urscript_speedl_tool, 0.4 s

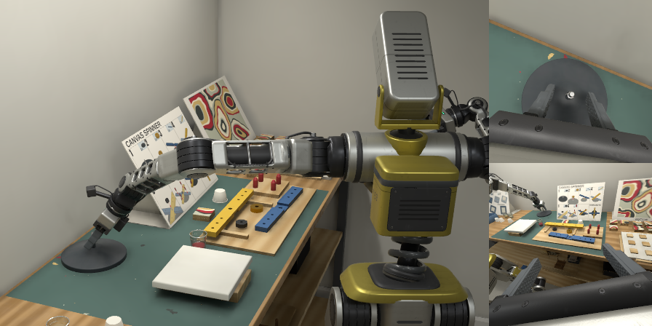R 530 602 1896, -94 34 -2, -6 -11 99, 110. L -407 823 1573, -58 81 10, 17 0 99, 56. Base. Camera 877, 0 35 94, 100 -1 0

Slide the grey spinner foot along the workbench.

speedl(in_tool([0.000, 0.000, 0.000, 0.00, 0.00, 0.00]), a=5) # right
rq_move(0) # right
speedl(in_tool([0.000, -0.002, 0.000, 0.00, 0.00, 0.00]), a=5) # left
rq_move(218) # left
set_base([0.000, 0.000, 0.000])
